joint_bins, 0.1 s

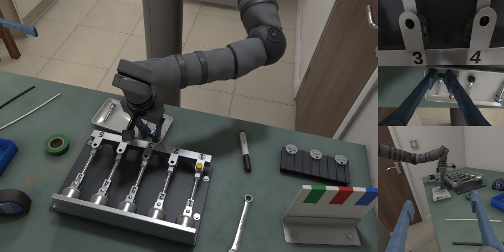R joints 8 65 -23 95 -49 78 -121, 451 -270 158, 16 98 -8, 99 -16 -2, 124. L joints 61 33 -70 89 116 -123 -90, 512 176 19, -18 2 -98, -9 -100 0, 14. Camera 1017 443 738, -61 -19 -77, -34 94 4

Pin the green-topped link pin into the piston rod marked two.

128 128 128 128 128 128 128 255 127 134 130 144 118 132 135 1
